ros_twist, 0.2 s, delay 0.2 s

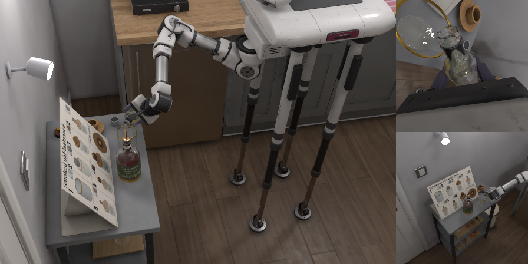R 762 102 101, 41 -55 -73, 50 -53 69, 59. Base. Camera 941 1514 1488, -21 -66 -72, -96 27 4

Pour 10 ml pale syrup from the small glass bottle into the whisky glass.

twist: {linear: {x: 0.004, y: 0.021, z: 0.041}, angular: {x: 0.45, y: -0.29, z: 0.00}}
gripper: {position: 0.049}
cmd_vel: {linear: {x: 0.000, y: 0.000}, angular: {z: 0.00}}
